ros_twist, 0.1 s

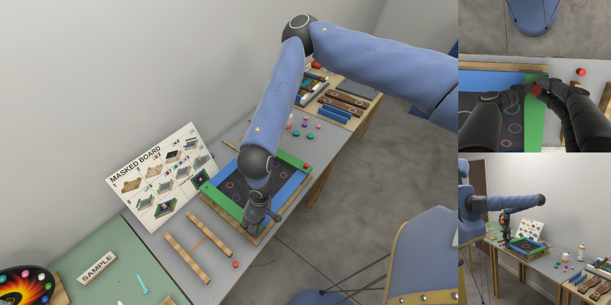R 523 -58 987, 2 1 -100, 18 98 1, 5, tips 0 -15 175, 15 12 176, -15 14 177. Base. Camera 375 257 1773, 41 -53 -74, -83 -55 -7

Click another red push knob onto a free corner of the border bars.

twist: {linear: {x: 0.002, y: 0.003, z: 0.045}, angular: {x: 0.00, y: 0.00, z: 0.00}}
gripper: {position: 0.000}
thumb: {thumb_x: 0.000, thumb_y: 0.000, thumb_z: 0.000}
index: {index_x: 0.000, index_y: 0.000, index_z: 0.000}
middle: {middle_x: 0.000, middle_y: 0.000, middle_z: 0.000}
cmd_vel: {linear: {x: 0.000, y: 0.000}, angular: {z: 0.00}}
